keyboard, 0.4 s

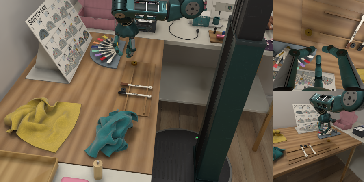R -3 674 1177, -1 100 1, -42 0 -91, 23, tips 0 -20 153, 18 10 152, -17 10 153. Base. Camera 766, 4 60 80, 100 -7 0

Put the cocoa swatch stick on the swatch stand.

> d40 f16 s90 q13 j1
